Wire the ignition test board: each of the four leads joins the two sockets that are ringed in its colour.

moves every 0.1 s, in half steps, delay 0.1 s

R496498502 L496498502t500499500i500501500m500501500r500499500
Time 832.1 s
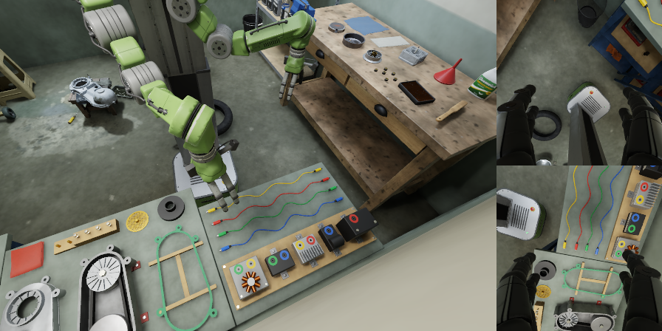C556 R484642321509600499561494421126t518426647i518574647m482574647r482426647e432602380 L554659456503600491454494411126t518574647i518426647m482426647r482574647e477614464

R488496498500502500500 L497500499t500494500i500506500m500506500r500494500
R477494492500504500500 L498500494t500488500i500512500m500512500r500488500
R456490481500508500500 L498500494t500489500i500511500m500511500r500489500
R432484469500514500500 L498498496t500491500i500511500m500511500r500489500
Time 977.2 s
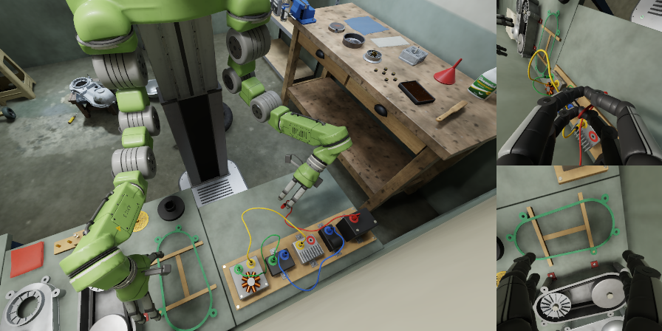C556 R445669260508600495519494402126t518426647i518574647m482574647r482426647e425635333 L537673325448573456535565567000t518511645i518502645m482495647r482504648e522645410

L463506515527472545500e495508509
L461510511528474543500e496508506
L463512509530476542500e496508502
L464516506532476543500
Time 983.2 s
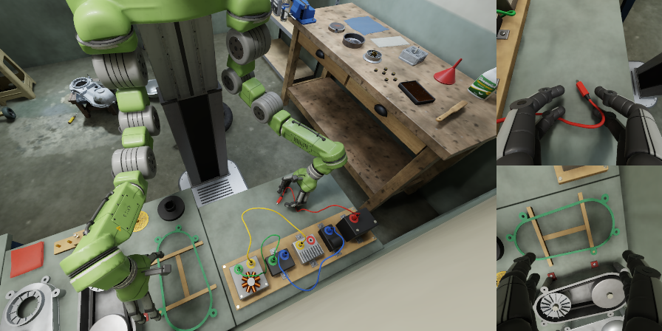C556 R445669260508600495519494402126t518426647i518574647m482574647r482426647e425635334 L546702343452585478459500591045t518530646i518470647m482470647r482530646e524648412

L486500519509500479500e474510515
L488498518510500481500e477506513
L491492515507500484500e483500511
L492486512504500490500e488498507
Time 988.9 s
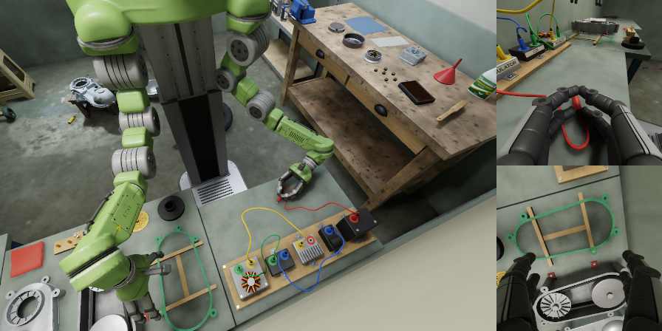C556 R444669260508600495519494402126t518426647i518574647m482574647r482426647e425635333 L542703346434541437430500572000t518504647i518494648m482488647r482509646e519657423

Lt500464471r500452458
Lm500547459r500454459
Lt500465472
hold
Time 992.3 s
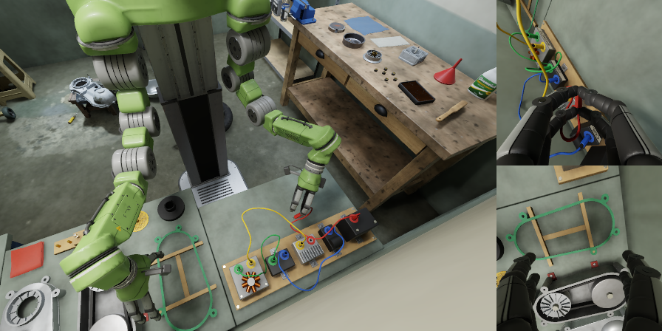C556 R445669260508600495519494402126t518426647i518574647m482574647r482426647e425635333 L551681320480581445529559575000t518502646i518494647m482491646r482507645e519655414

L516486470504530457500
L516488470507530458500
L516490470507532458500
L516494470509532458500
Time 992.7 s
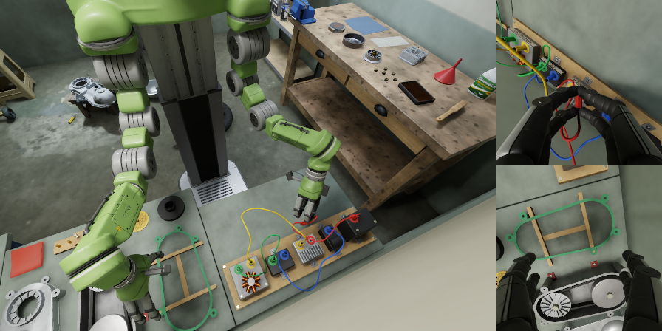C556 R445669260508600495519494402126t518426647i518574647m482574647r482426647e425635333 L555678314493586450558544568000t518502646i518494647m482491646r482507645e521653406

L516496470509532459500
L517498472512532461500
L516502476512528467500
L513502480510524472500
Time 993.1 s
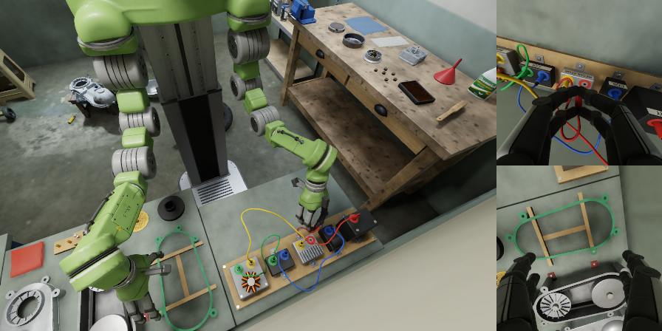C556 R444669260508600495519494402126t518426647i518574647m482574647r482426647e425636333 L559678306510590458585514551000t518502646i518494647m482491646r482507645e521652397

L509502485509518479500
L505502491506510487500
L501500497501504493500
hold
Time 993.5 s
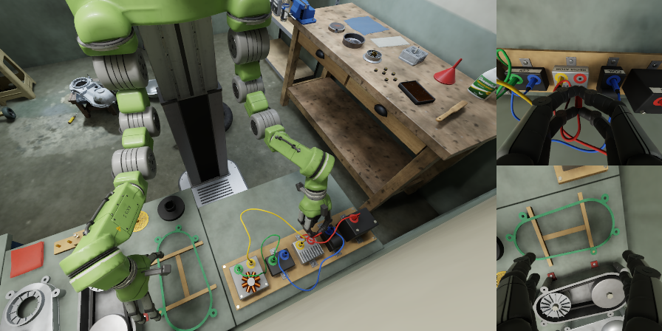C556 R444669260508600495519494402126t518426647i518574647m482574647r482426647e425636333 L562679303517591462591500541000t518502646i518494647m482491646r482507645e522651393

hold
hold
hold
L502506504
L500514504
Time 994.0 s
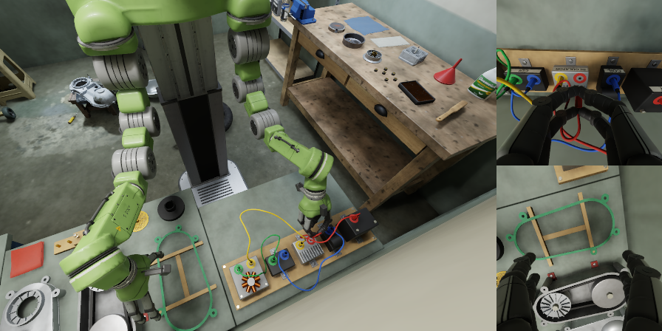C556 R444669260508600495519494402126t518426647i518574647m482574647r482426647e425635333 L562679303518591462591500541000t518502646i518494647m482491646r482507645e521652393

L500524506
L500530506
L500530506
L500524504
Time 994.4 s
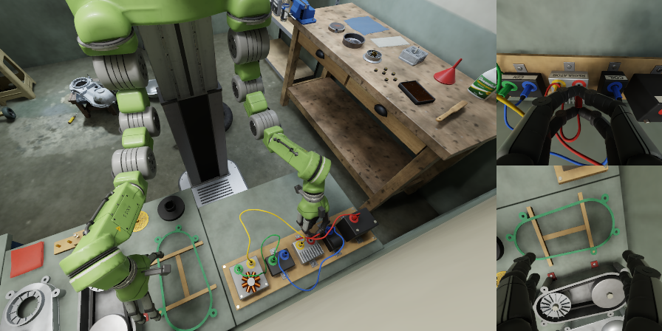C556 R444669260508600495519494402126t518426647i518574647m482574647r482426647e425635333 L562685304518591462591500541000t518502646i518494647m482491646r482507645e521654394

L499518503
L499514503
L499512503
L499512503
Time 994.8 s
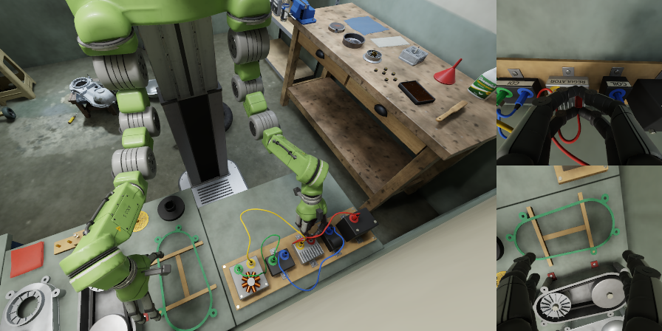C556 R444669260508600495519494402126t518426647i518574647m482574647r482426647e425635333 L562689304518591462591500541000t518502646i518494647m482491646r482507645e520656395

L500516504
L500522506
L500526506
L499530507
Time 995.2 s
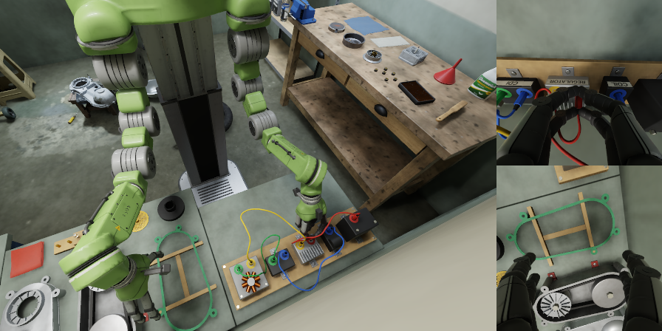C556 R444669260508600495519494402126t518426647i518574647m482574647r482426647e425635333 L562689304518590460591500541000t518502646i518494647m482491646r482507645e520657396

L499532509
L499534509
hold
hold
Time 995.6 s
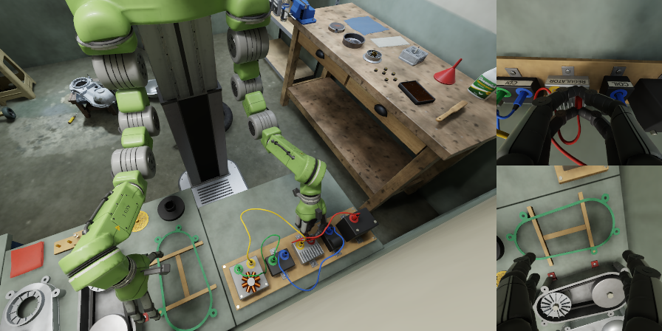C556 R444669260508600495519494402126t518426647i518574647m482574647r482426647e425636333 L562690304519589459591500541000t518502646i518494647m482491646r482507645e520657396

L499530509
L499524509
L499514507
L500504504
L500496504
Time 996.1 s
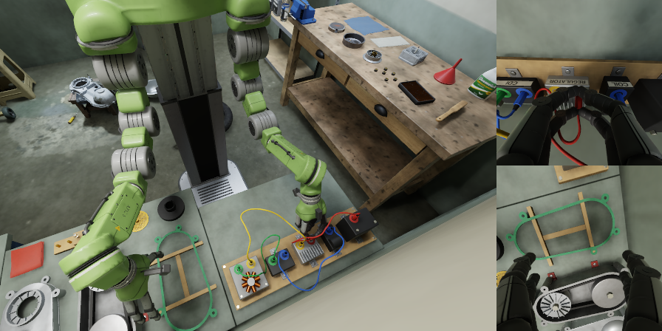C556 R444669260508600495519494402126t518426647i518574647m482574647r482426647e425636333 L562690304519590460591500541000t518502646i518494647m482491646r482507645e520657396

L500488504500502500500
L499486503492502497500
L499488503487500494500
L498496505484500493500
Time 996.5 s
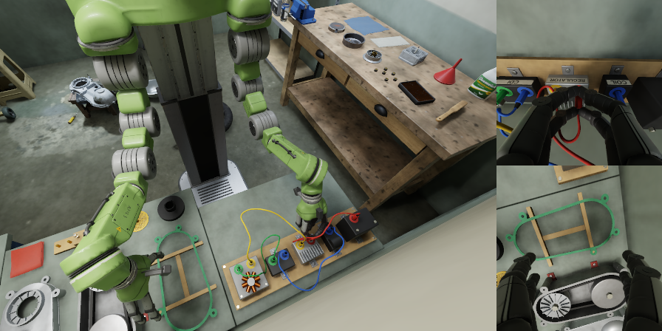C556 R445669260508600495519494402126t518426647i518574647m482574647r482426647e425635333 L562688304519589459592500540000t518502646i518494647m482491646r482507645e520657397

L500502504484500492500
L499506503484500493500
L499508503490500496500
L499508503495500498500
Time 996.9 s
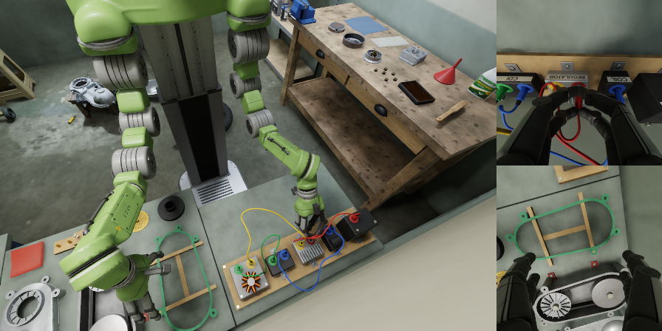C556 R444669260508600495519494402126t518426647i518574647m482574647r482426647e425635333 L562688304523583449591500540000t518502646i518494647m482491646r482507645e517661403

L499510503
L499510503
L501510502
L500510504
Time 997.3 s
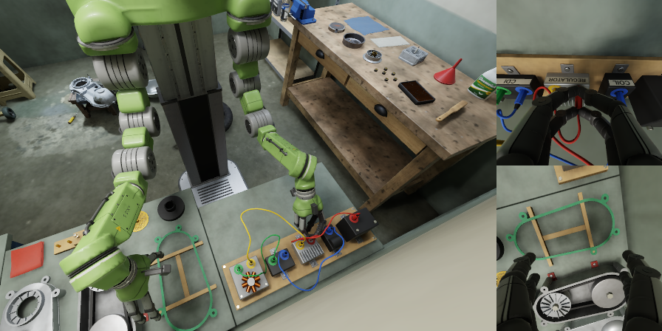C556 R444669260508600495519494402126t518426647i518574647m482574647r482426647e425635333 L562690304524581447591500540000t518502646i518494647m482491646r482507645e516663404

L500512504500500500500
hold
hold
L499508503
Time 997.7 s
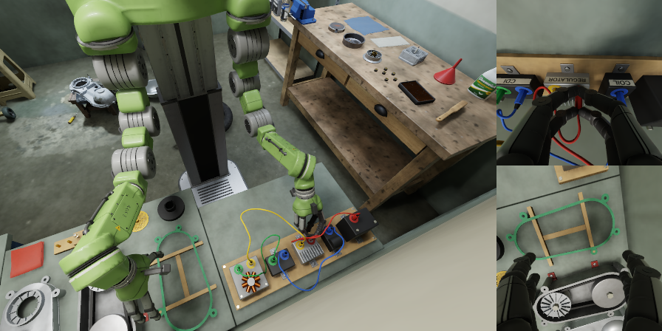C556 R444669260508600495519494402126t518426647i518574647m482574647r482426647e425635333 L562690304524580446591500540000t518502646i518494647m482491646r482507645e516663405

L499504503
L501496502
L501490502500500500500
L500490500497500499500
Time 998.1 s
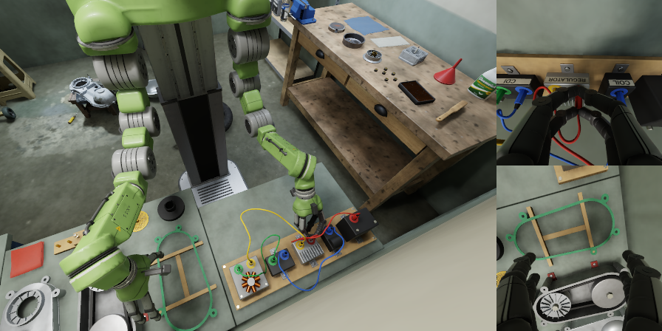C556 R445669260508600495519494402126t518426647i518574647m482574647r482426647e425635333 L562690304524581446591500540000t518502646i518494647m482491646r482507645e516663405

L500496500497500499500
L500502500
L501508502
L499510503
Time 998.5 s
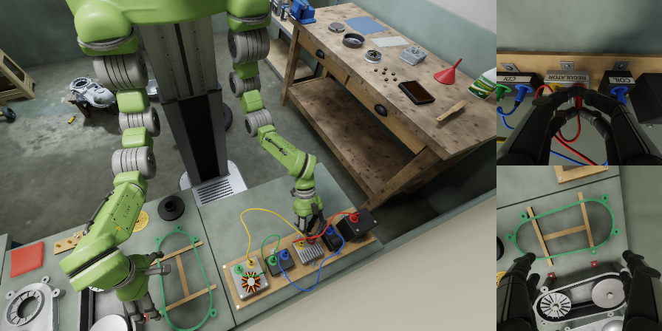C556 R444669260508600495519494402126t518426647i518574647m482574647r482426647e425635333 L562689303525580445591500541000t518502646i518494647m482491646r482507645e516663405

L499510503
L499510503
L500510504
hold
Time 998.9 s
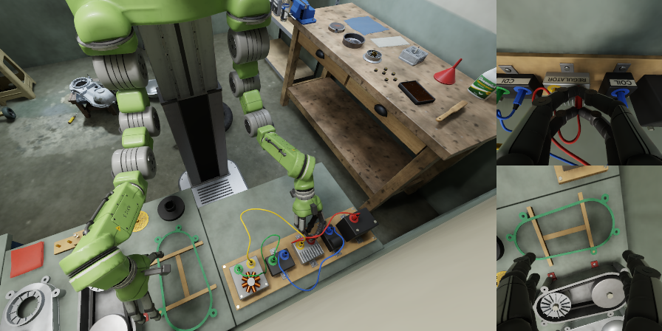C556 R444669260508600495519494402126t518426647i518574647m482574647r482426647e425635333 L562691303525579445591499541000t518502646i518494647m482491646r482507645e516664405

hold
L499512503
L500514504
L500520504
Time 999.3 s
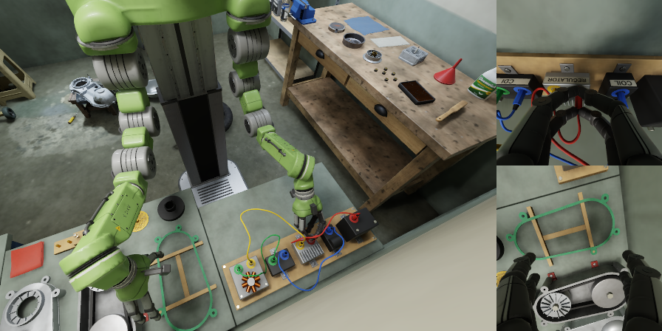C556 R444669260508600495519494402126t518426647i518574647m482574647r482426647e425635333 L562691303525579444591500541000t518502646i518494647m482491646r482507645e516664406

L500526506
L499528507503500501500
L499530507
hold
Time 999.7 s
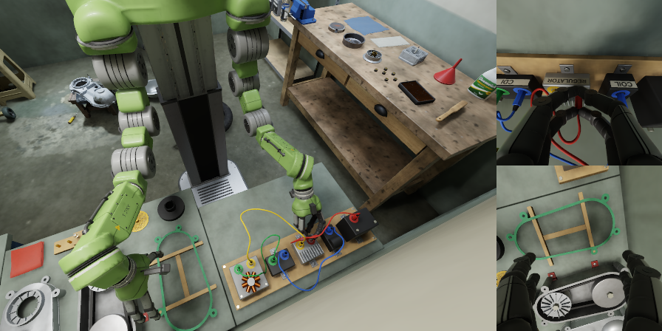C556 R444669260508600495519494402126t518426647i518574647m482574647r482426647e425635333 L562691304526578443591500541000t518502646i518494647m482491646r482507645e515664406

hold
L500530506
L500532506
L501534508
L501536508
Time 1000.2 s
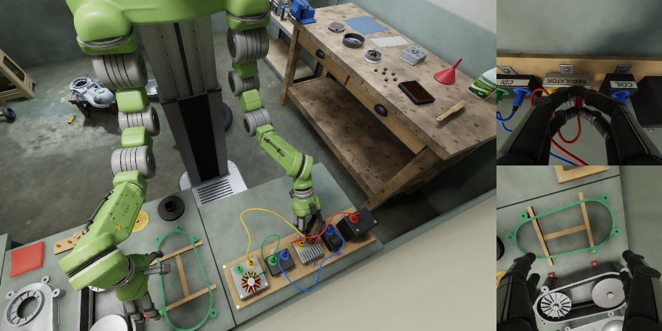C556 R444669260508600495519494402126t518426647i518574647m482574647r482426647e425635333 L562691304526577442591500541000t518502646i518494647m482491646r482507645e515665407

hold
hold
L501538508
L501542508
L501544508
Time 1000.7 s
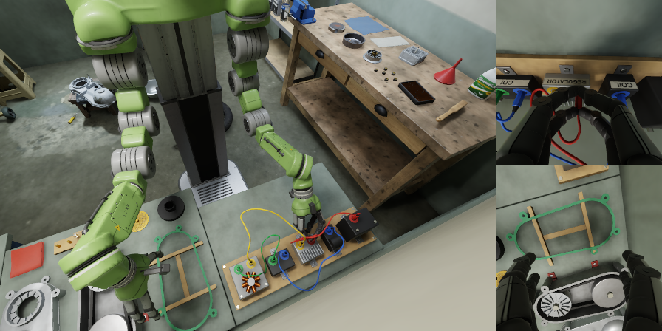C556 R444669260508600495519494402126t518426647i518574647m482574647r482426647e425635333 L562692304526577442591500541000t518502646i518494647m482491646r482507645e515665407

L501538508
hold
L502538506
hold
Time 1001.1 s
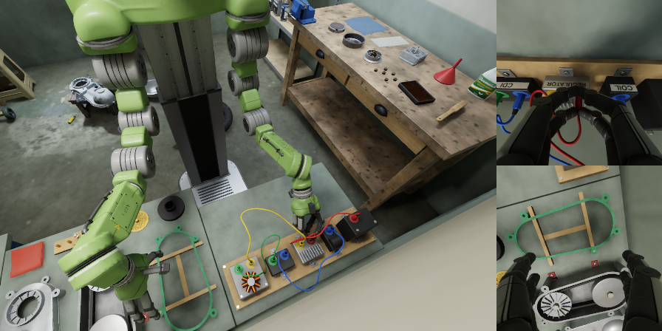C556 R444669260508600495519494402126t518426647i518574647m482574647r482426647e425635333 L562693304526577442591500541000t518502646i518494647m482491645r482507645e515665408

hold
L502514504
L500494504
L501490502
hold
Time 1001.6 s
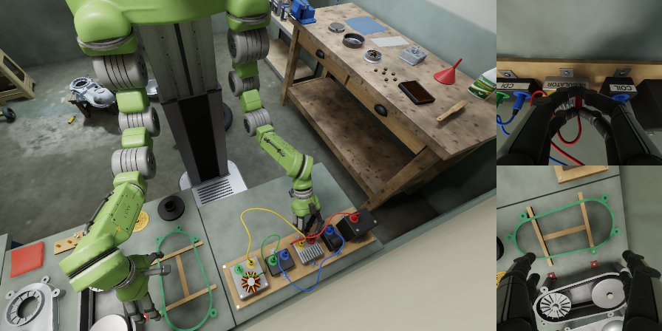C556 R445670260508600495519494402126t518426647i518574647m482574647r482426647e425636333 L562692304525579444591500541000t518502646i518494647m482491646r482507645e515665407

hold
Lm500547459
hold
hold
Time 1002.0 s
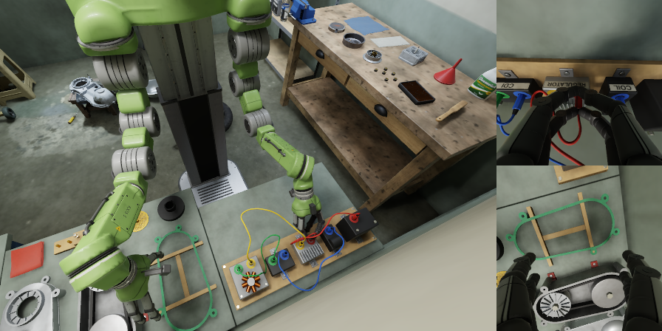C556 R444669260508600495519494402126t518426647i518574647m482574647r482426647e425635333 L562692305525580445591500541000t518502646i518494647m482491646r482507646e515664407

L499500503
L500506504
L500514506
L500518506
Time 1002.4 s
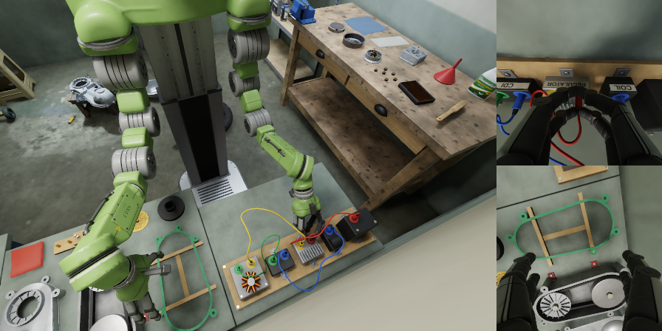C556 R444669260508600495519494402126t518426647i518574647m482574647r482426647e425635333 L562692304525579444591500541000t518502646i518494647m482491646r482507645e515664407

L500514504
L500510504i500550453r500454459
L501504502t500475482i500540468m500538473r500463473
L501500502t500496495i500514490m500515492r500487492
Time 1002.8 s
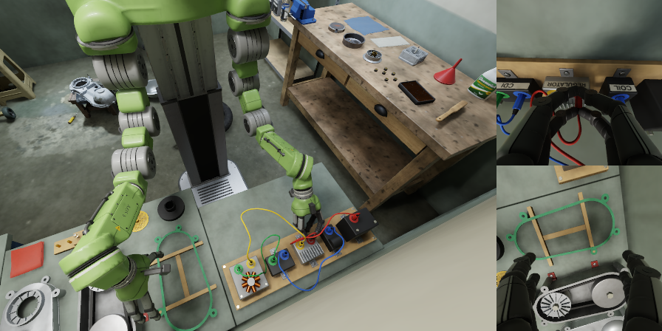C556 R444669260508600495519494402126t518426647i518574647m482574647r482426647e425635333 L562692305525579444591500541000t518502646i518494647m482491646r482507645e515665407

L499498503t500512500i500492498m500495500r500507500
L500496504t500506501i500496500m500499501r500503501
L499490507t500509502i500491502m500493502r500509502
L496482512t500509501i500490501m500490501r500510501
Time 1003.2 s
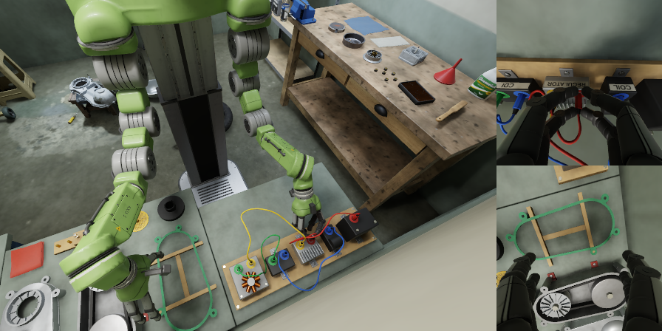C556 R444669260508600495519494402126t518426647i518574647m482574647r482426647e425635333 L562692305525580445591500541005t518511646i518490646m482489646r482511646e515664407

L490472519m500492500r500507500
L489464526t500501500i500497500m500498500r500501500
L486454529t500504500i500495500m500496500r500504500
L484450535t500509500i500490500m500491500r500510500
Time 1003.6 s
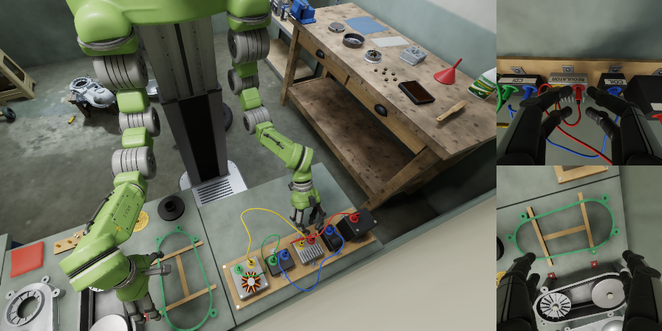C556 R444669260508600495519494402126t518426647i518574647m482574647r482426647e425635333 L560685309525580445591500541019t518518646i518482646m482482647r482518646e514663409

L477450544505500502500t500510500
L470450553509500505500t500506500
L459454564514500507500m500497500
L451460572516500508500
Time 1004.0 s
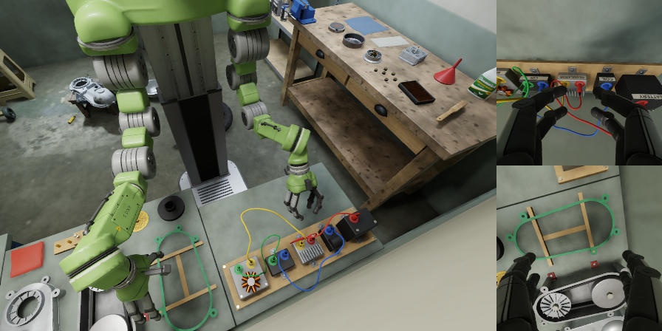C556 R444669260508600495519494402126t518426647i518574647m482574647r482426647e425635333 L554675319523582448591500541039t518528646i518473646m482473647r482527646e512661413

Re501498497 L451466572519500510500e491484515
L456472563519500510500
L469480545516500507500
L480488530510500504500
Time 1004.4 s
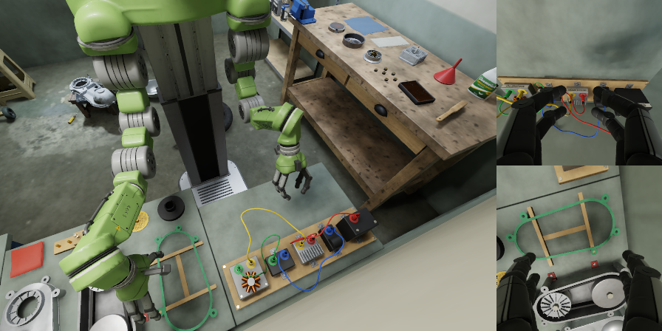C556 R444669260508600495519494402126t518426647i518574647m482574647r482426647e425635333 L544668333518589458591500541039t518528646i518472646m482472647r482528646e509657418

L490494517
hold
hold
hold
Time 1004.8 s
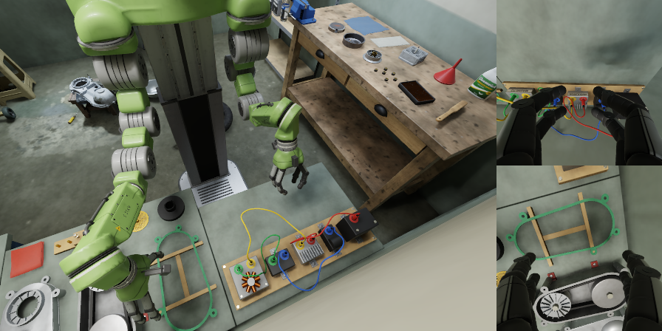C556 R444669260508600495519494402126t518426647i518574647m482574647r482426647e425635333 L542667336517590461591500541039t518528646i518472646m482472647r482528646e509655419

hold
hold
hold
hold
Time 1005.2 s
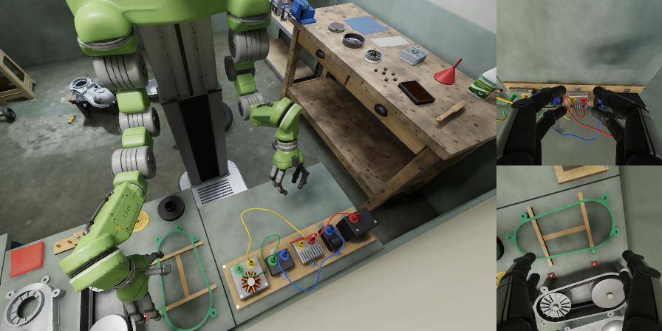C556 R444669260508600495519494402126t518426647i518574647m482574647r482426647e425635333 L542667336517591461591500541039t518528646i518472646m482472647r482528646e509654419

hold
hold
hold
hold
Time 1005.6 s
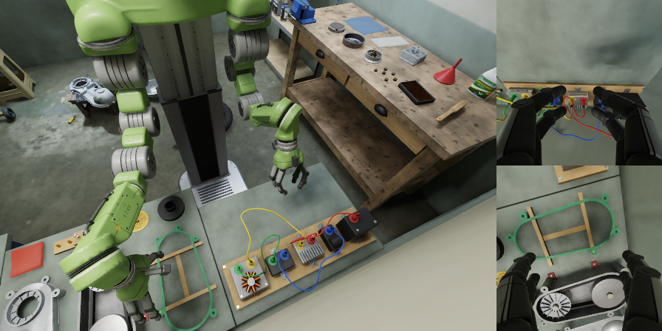C556 R444669260508600495519494402126t518426647i518574647m482574647r482426647e425635333 L542667336517591461591500541039t518528646i518472646m482472647r482528646e509654419

done
